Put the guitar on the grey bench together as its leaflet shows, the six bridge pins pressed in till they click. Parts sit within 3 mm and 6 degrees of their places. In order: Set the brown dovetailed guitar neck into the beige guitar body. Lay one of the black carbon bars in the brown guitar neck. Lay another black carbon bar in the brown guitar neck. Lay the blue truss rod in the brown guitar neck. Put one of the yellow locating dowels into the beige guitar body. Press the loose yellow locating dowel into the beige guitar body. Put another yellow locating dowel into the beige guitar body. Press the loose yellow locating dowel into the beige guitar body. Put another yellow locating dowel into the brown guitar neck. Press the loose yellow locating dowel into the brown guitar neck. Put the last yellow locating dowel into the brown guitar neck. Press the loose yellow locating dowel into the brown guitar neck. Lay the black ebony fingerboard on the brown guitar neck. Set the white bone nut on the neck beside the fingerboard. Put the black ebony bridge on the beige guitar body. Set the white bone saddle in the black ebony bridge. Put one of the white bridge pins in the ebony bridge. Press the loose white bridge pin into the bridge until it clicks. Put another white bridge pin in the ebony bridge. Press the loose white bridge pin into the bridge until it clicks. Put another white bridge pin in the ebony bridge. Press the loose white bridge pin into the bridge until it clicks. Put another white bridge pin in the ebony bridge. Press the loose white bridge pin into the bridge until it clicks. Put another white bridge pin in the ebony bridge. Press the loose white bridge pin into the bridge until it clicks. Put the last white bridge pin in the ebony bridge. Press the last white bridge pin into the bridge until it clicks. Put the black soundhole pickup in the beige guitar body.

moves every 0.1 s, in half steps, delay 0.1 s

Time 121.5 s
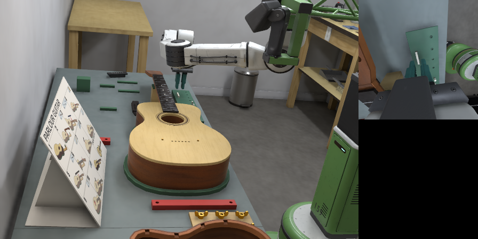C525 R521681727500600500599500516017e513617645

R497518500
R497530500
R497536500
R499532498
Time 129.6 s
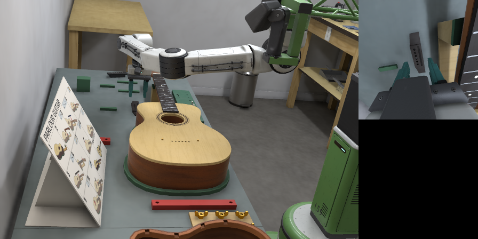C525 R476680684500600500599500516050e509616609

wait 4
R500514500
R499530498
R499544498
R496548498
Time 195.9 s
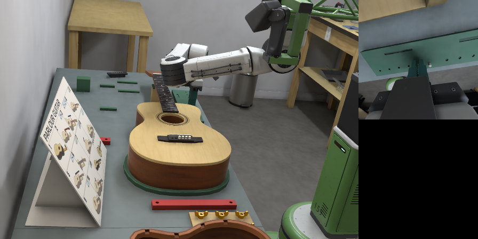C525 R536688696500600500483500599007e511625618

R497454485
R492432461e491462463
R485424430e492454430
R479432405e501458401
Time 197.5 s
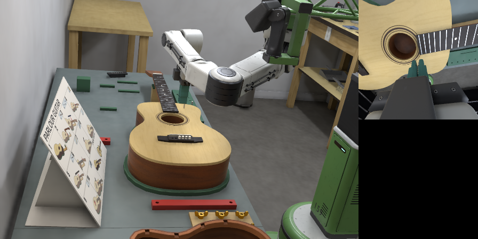C525 R520656615500600501483499599007e554610536

R481492369
R484494369e598508463
R487494370
R487494370
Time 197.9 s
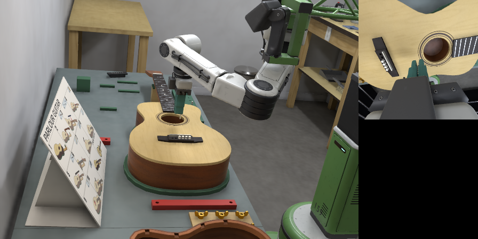C525 R516654587500600501483499599007e575611528

R488498386
R492508415
R494510450
R498506480
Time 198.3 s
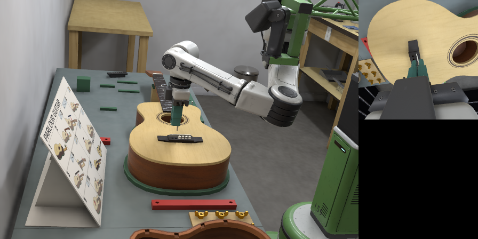C525 R514655566500600501483499599007e585612525

hold
hold
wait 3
R500500503
hold
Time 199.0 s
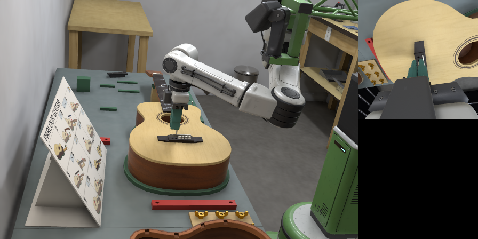C525 R514655564500600500483500599007e585612525

hold
hold
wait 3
R500510500e502490499
R500520503e503488498
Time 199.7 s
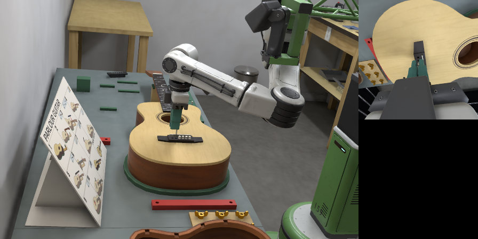C525 R514656565500600500483500599007e585611525

R501522502e504496499
R500518500
R500518500
R500520500
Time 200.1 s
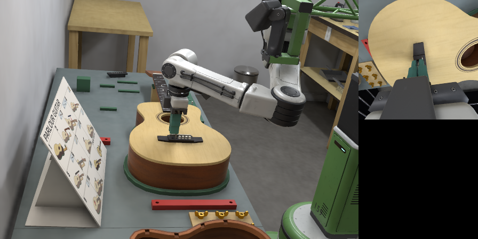C525 R514660565500600500483500599007e586611525

R500514500
hold
hold
R500500503500500500510
R500500503500500500506
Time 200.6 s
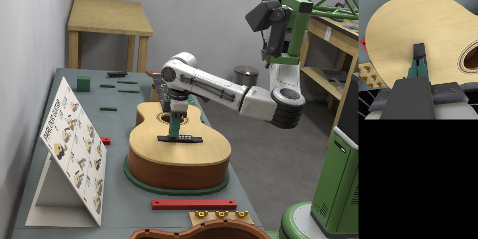C525 R514662564500600500483500599007e586612525

hold
hold
hold
hold
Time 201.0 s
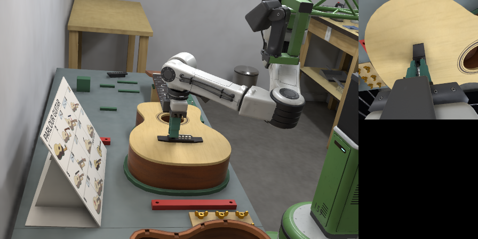C525 R514662565500600500483500599013e586612526

hold
R499490498
R499482498500500500487
R500486500
hold
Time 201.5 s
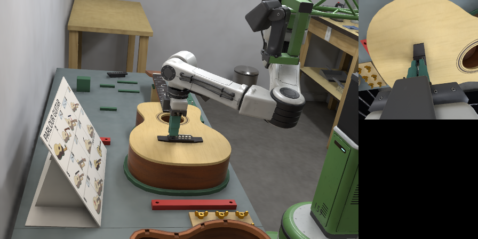C525 R514660564500600500483500599000e586611525

hold
hold
R502506499
R502514499
R501520502
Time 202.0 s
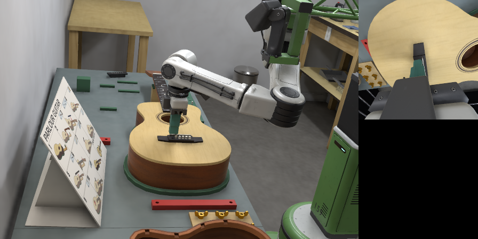C525 R514661564500600500483500599000e586612525

R501522502
hold
hold
R498498501
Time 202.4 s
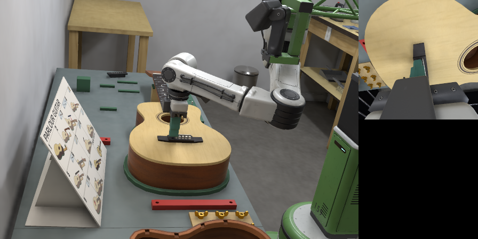C525 R514662564500600500483500599000e586613526

R500484507
R504470544
R509466586500500500518e456480504
R513482616
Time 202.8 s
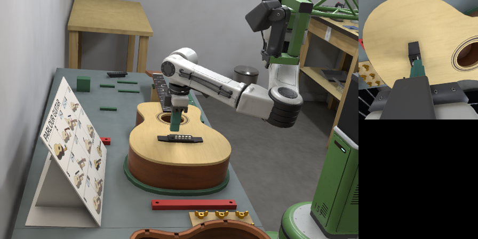C525 R515658574500600500483500599000e581611526

R515496626
R514504632e407508531
R516504633e397488538
R517506632e393488546
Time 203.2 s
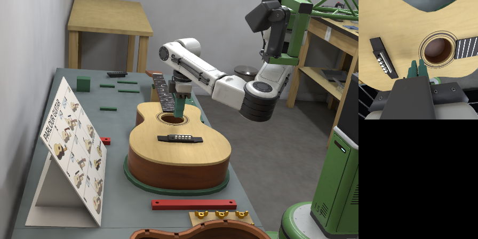C525 R518658601500600500483500599017e562610532

R519506631e386484561
R517506632501500502500e382488578
R517506632e384498589
R519506631e388504605
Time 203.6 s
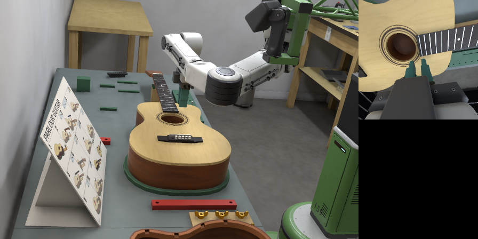C525 R522659628500600500483500599018e538608548

R519506631e396508617
R519510631e407508624
R520518630e421514634
R521530627e436520631
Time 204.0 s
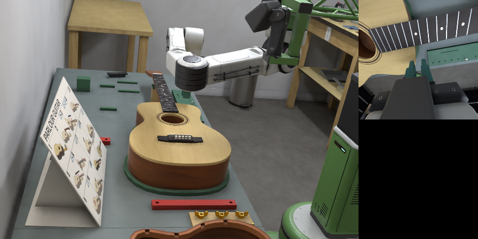C525 R526662656500600500483500599018e518610574

R521538624e451526632
R520544623e463528629
R520546623e475528628
R522546622e486526630
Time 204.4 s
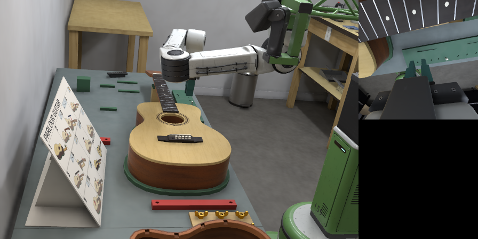C525 R531670682500600500483500599018e509615602

R520544618
R516536599
R511526571
R505514535
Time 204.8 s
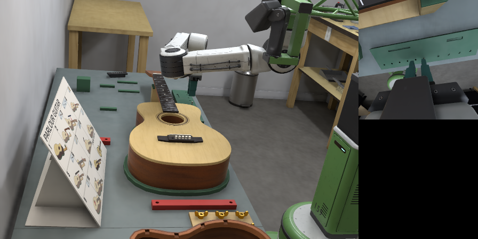C525 R534678702500600499483501599018e510620624

R501504512
hold
hold
hold
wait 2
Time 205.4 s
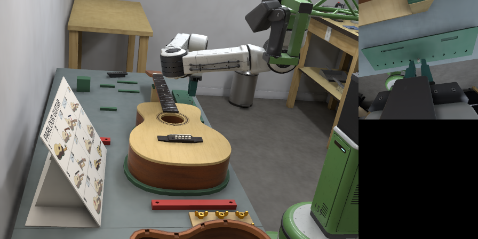C525 R535679704500600500483500599018e510620625

R500500497
hold
hold
hold
R500498500
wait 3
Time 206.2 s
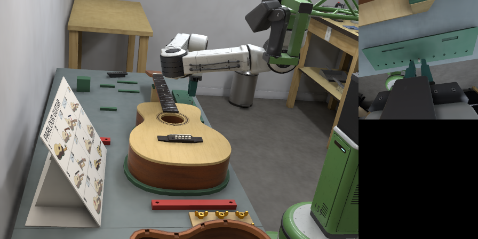C525 R535679703500600500483500599018e510620625

R500514500
R501528502
R501536502e504514502
R500536500e504512502
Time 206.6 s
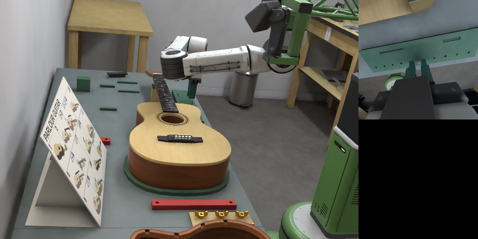C525 R535684704500600500483500599018e510623625

R500528500
R500516500
hold
hold
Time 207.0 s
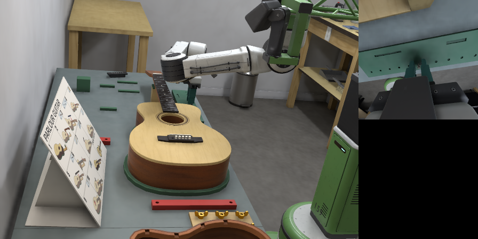C525 R534688704500600500483500599018e511624625

R500500500
hold
hold
R500498500500500500482
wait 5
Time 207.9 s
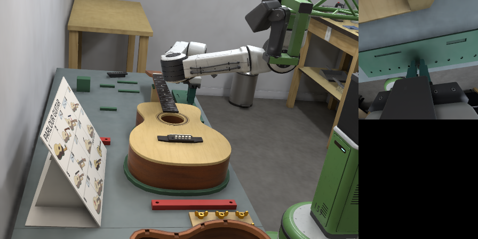C525 R534688704500600500483500599008e511624625

hold
hold
R500492500
R500478500
R499456488
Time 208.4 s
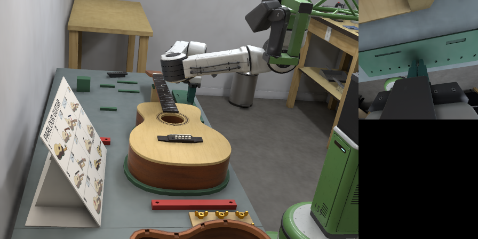C525 R534686704500600500483500599007e511624625

R496432466
R491424438e488460438
R484432408e492458408
R482442391e501466390
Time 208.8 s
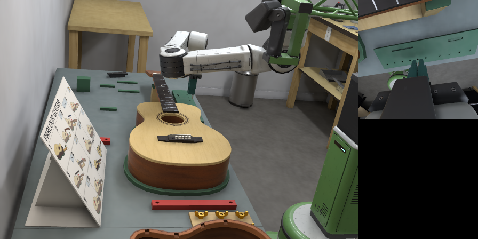C525 R532672692499600501483499599007e509616612

R483448385e510470378
R482454383e521474377
R482460381e532476372
R481466379e544480368
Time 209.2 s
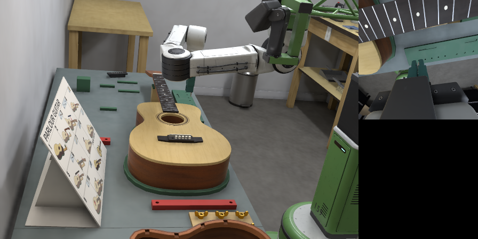C525 R528662667499600501483499599007e513611586

R481470379e557484372
R480478377e570486373
R480484375
R480490375
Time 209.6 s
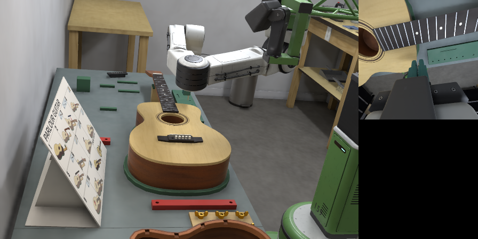C525 R524657641500600501484499599007e527608559

R481492376
R480494377
R479494376
R480494375
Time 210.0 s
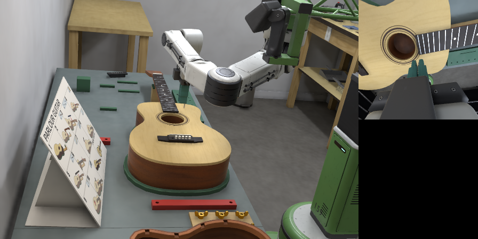C525 R520655615500600501484499599007e550609539

R480492375
R479492376e594518460
R479494376
R481496376
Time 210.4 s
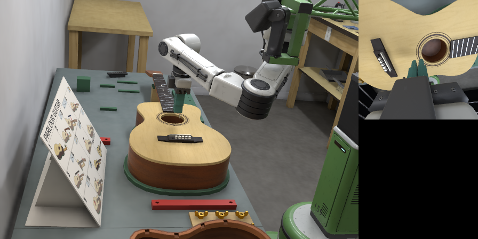C525 R515654589500600501483499599007e570611529

R481494376
R483500392
R487508419e536494492
R491510453
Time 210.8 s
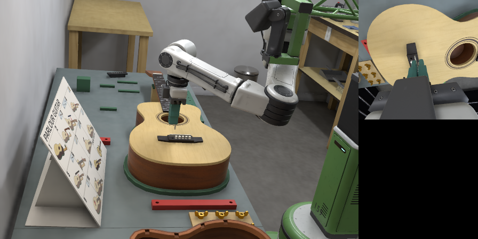C525 R512654566500600501483499599007e582611526

R496506481
hold
hold
hold
hold
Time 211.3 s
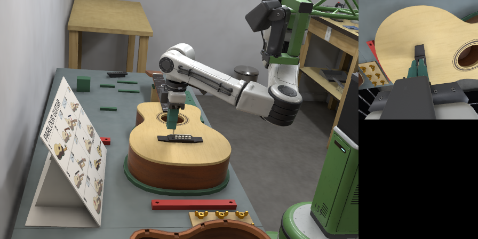C525 R511655564500600500483500599007e583611526

hold
R500498503
hold
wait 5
R500510500
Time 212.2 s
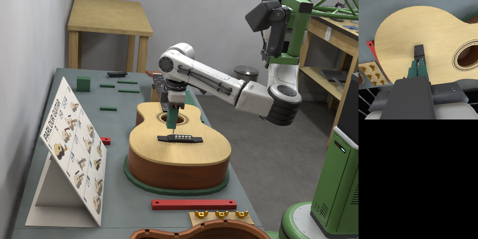C525 R511655564500600500483500599007e583611526

R500522500
R500524500
R500520500
R500518500
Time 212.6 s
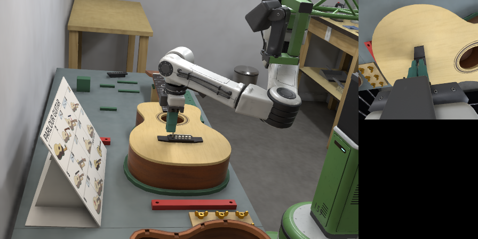C525 R511659564500600500483500599007e584613526

R500520500
hold
hold
R500502503
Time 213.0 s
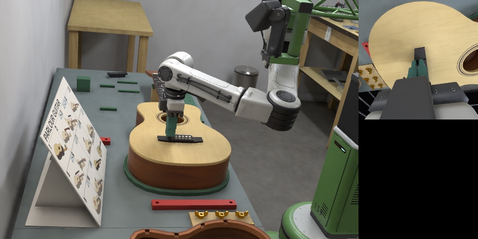C525 R511662564500600500483500599007e584615526

hold
hold
R500500500500500500500
hold
hold
hold
R500500500500500500510
R500500500500500500506
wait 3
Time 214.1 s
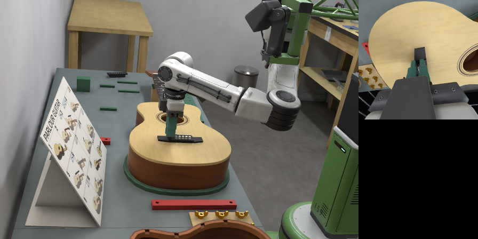C525 R511662564500600500484500599017e584615526

hold
R501496502
R501488502
R500484503500500500487
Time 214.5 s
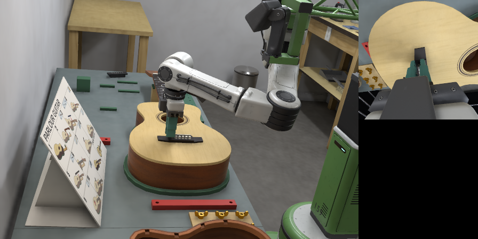C525 R511661564500600500483500599013e584614526

hold
hold
hold
R502502499
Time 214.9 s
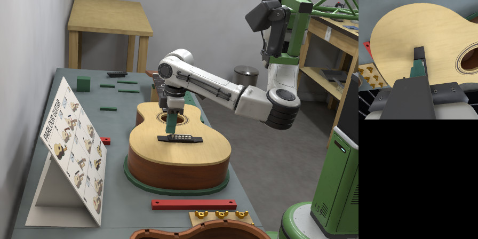C525 R511660564500600500483500599000e583614526

R502506499
R500510500
R500514500
R500516500
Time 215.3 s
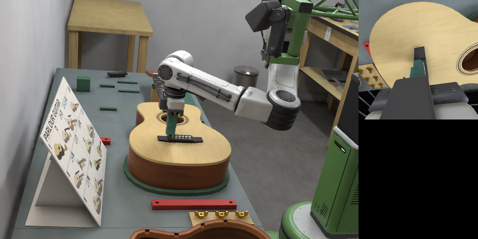C525 R511661564500600500484500599000e584614526

R501520502
R501520502
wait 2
R501502502
R501488502
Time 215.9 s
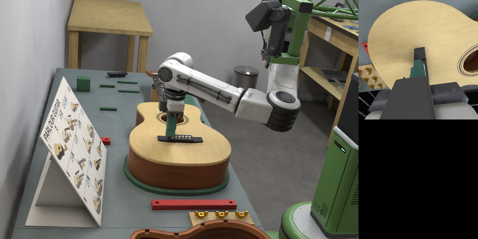C525 R511662564500600500483500599000e584615526

R501470502e501472494
R500458500e495470496
R500470500e499490498
Re500502500
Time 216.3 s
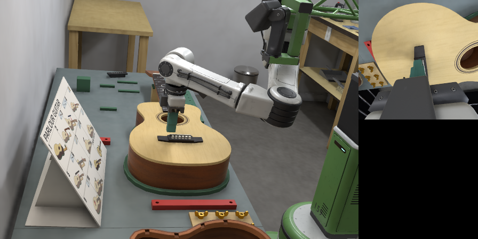C525 R512657564500600500483500599000e583611526

hold
hold
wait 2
R499500498
hold
